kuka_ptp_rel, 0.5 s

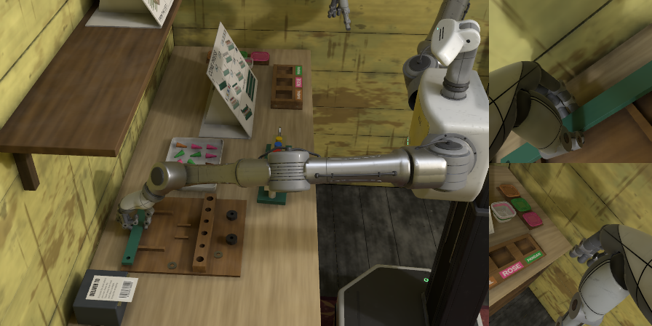R joints 72 134 -58 111 -93 86 -115, 347 -610 332, 0 0 -100, 42 -91 0, 104, tips 9 -10 133, 25 112 135, 7 113 135, -11 113 131. L joints 89 31 -112 47 91 -35 49, 908 222 32, 0 0 -100, -100 -6 0, 24, tips 15 -30 134, 25 -70 136, 7 -71 135, -10 -43 69. Torso joints 641. Base. Camera 447 1370 1189, 10 -78 -61, -99 -12 0

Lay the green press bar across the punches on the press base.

R: PTP_REL {A1 0.13, A2 0.34, A3 -0.20, A4 0.13, A5 0.12, A6 -0.21, A7 -0.13}
L: PTP_REL {A1 2.90, A2 2.59, A3 0.69, A4 3.97, A5 -0.55, A6 -2.12, A7 1.01}
L: GRIP(9.4)
L: SET_thumb({thumb_x 0.2, thumb_y -2.3, thumb_z -0.8})
L: SET_index({index_x 0.2, index_y 1.5, index_z -0.5})
L: SET_middle({middle_x -0.4, middle_y 1.2, middle_z -0.4})
L: SET_ring({ring_x 0.0, ring_y -0.4, ring_z -5.3})
